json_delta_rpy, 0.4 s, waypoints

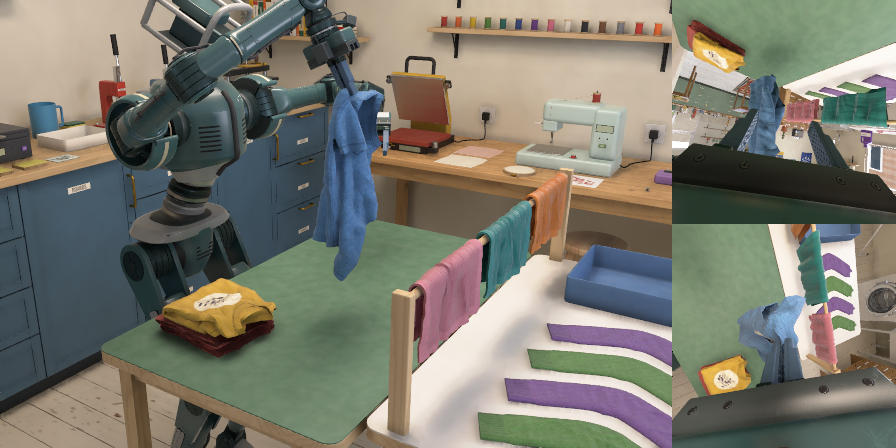R 522 -39 1312, 41 14 -90, 91 -2 41, 4. L 423 219 1118, 41 -72 -56, 87 49 1, 70. Base. Camera 1316 -1307 1534, -52 79 -33, 84 55 0

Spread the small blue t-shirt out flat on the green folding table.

{"right": {"position": {"x": -7.8, "y": -2.6, "z": 2.3}, "rotation": {"roll": -1.5, "pitch": 0.0, "yaw": -0.3}, "grip": 0.00}, "left": {"position": {"x": -16.0, "y": -21.8, "z": -9.2}, "rotation": {"roll": -10.5, "pitch": -5.8, "yaw": 0.6}}, "base": {"forward": 0.0, "left": -0.2, "turn_left": 0.0}}
